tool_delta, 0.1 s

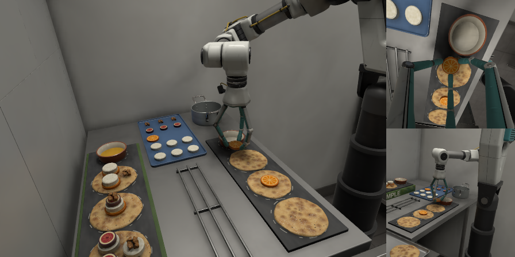R 113 441 739, -1 100 0, 100 1 3, 45, tips 0 -29 199, 25 15 199, -25 14 199. Base. Camera 499, -3 45 89, 100 7 0

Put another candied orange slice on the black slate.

R487518523499500500485t500503499i495497499m505497499 B500500500
